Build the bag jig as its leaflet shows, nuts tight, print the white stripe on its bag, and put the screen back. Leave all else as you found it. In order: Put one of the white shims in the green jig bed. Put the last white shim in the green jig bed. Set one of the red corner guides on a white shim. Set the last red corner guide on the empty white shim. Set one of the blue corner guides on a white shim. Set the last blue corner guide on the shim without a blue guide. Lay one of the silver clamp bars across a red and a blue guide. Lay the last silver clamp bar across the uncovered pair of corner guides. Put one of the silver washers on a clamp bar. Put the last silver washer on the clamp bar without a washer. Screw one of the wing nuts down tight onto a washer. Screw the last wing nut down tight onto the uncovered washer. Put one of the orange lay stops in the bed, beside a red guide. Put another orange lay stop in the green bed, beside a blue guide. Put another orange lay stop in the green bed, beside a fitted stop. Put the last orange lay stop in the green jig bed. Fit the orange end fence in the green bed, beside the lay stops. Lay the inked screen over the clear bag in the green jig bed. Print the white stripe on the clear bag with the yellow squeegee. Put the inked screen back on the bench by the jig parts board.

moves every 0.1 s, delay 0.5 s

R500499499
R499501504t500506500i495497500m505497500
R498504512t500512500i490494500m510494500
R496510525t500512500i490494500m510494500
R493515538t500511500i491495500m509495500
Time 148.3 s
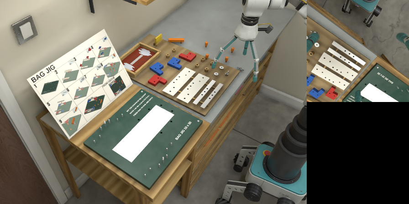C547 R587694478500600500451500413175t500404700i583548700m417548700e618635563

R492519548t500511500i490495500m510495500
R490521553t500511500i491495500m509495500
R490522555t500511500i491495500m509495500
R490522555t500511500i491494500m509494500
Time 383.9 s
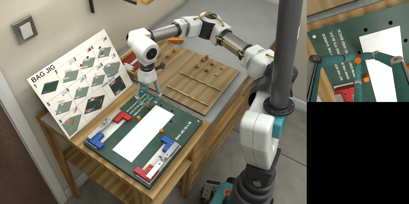C547 R496739470500600500514500401011t500489699i509506699m489507699e563679527

R504503498498500503500
R504505499
R503506499
R501506499
R500507498
R500504498499500500500
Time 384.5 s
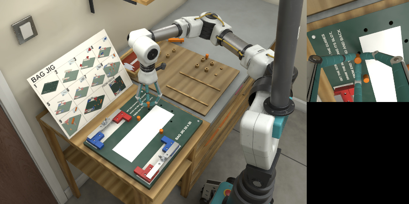C547 R496740470499600499514499401011t500489699i509506699m489507699e564680528

hold
hold
R501505499
R501509499
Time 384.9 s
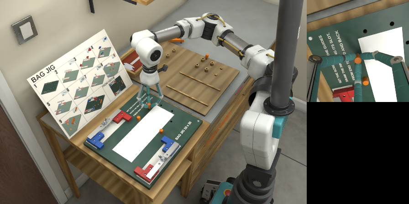C547 R497742470497600498514498401011t500489699i509506699m489507699e565681529

R501513499
R500514499
R500512499
hold
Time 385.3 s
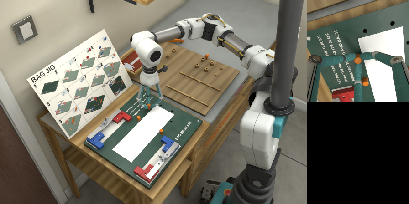C547 R497743469497600497514498401011t500489699i509506699m489507699e565682529

hold
R500502499t500506499i490495497m510494497
R500498499t500502499i497498499m504498499
Rt500499500i501500500m499500500
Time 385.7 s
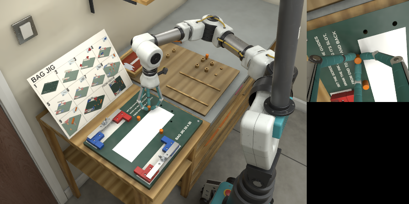C547 R497746469497600497514497401010t500489698i509506699m489507698e566683529

R500498499t500499500i501501500m499501500
Rt500498500i501501500m499501500
R501497499t500498500i502501500m498501500
R501490499t500497500i503501500m497501500
R501481499t500497500i504502500m498501500
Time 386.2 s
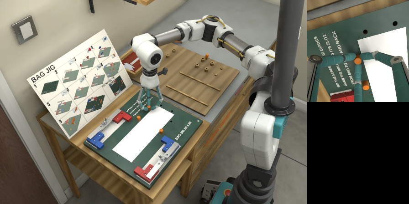C547 R497746469497600497514497401012t500488699i510506699m488507698e566684529

R501472499t500497500
R503468501t500497500i503501500
R511469511t500498501m499500501
R522474525
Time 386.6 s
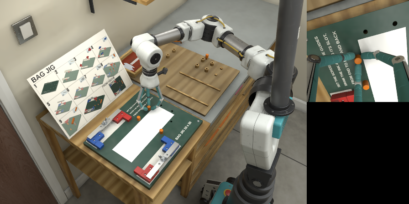C547 R497745469497600497514497401018t500485699i513508699m485509699e566683529

R535483540501501499500
R544491550e558498527
R548496554
R550499556501501499500
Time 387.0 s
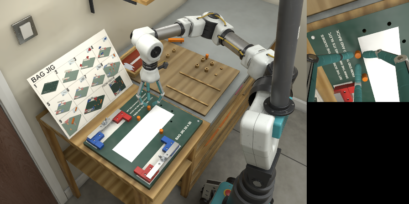C547 R497737470497600497514498401024t500482699i516509699m484509699e565680529

R549499556
R549500556501501499500
R549499555501501499500
R549498555
